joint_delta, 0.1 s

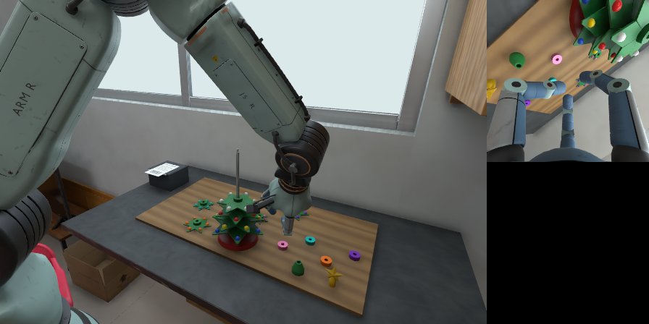R joints 36 21 114 54 44 -113, 448 -178 132, 41 32 -86, 70 50 52, 30, tips 0 -12 132, 25 14 147, -25 14 147. Torso joints 278. Base. Camera -35 -435 482, 73 58 -36, 62 -78 0

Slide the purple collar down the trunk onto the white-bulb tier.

R521574408479521502499t500500500i500500500m500499500 B500500500
